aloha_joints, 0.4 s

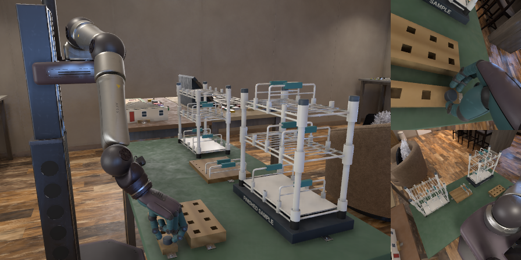R joints 78 102 -15 39 -99 -41 67, 232 -600 37, 0 0 -100, 91 -41 0, 26, tips 15 26 124, 23 67 125, 6 67 125, -10 40 66, -21 39 59. Torso joints 887. Base. Camera 83 -1282 481, 31 92 -23, 95 -32 -1
[1.359, 1.783, -0.270, 0.673, -1.731, -0.722, 1.168, 0.28, 0.015, 0.026, 0.124, 0.023, 0.067, 0.125, 0.006, 0.067, 0.125, -0.010, 0.040, 0.066, -0.021, 0.039, 0.059, 0.887, 0.000, 0.000, 0.000]

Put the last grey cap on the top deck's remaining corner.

[1.362, 1.798, -0.272, 0.655, -1.732, -0.722, 1.172, 0.05, 0.015, 0.031, 0.124, 0.023, 0.062, 0.125, 0.006, 0.062, 0.125, -0.010, 0.040, 0.066, -0.021, 0.039, 0.059, 0.887, 0.000, 0.000, 0.000]
